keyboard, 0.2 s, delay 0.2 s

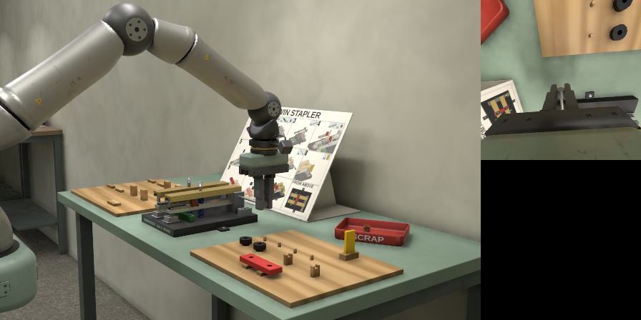R 54 309 1292, 0 100 -1, -82 0 -58, 14. Base. Camera 373, 0 16 99, 100 0 0

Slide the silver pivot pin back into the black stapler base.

> a3 w5 x14
